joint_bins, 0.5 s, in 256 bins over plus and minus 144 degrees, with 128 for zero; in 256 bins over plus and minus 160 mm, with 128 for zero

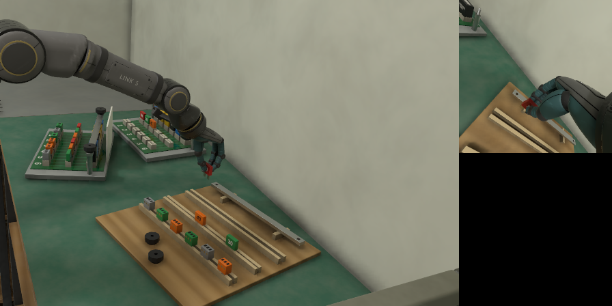R joints -6 45 2 70 -2 25 0, 673 87 100, 5 0 -100, 99 13 5, 5, tips 13 32 104, 19 49 105, 6 49 105. Torso joints 502. Base. Camera 199 -850 590, 45 80 -39, 89 -45 11

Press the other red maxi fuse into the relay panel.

115 137 121 113 125 135 142 0 128 128 128 128 128 128 128 127 128 128 128 128 128
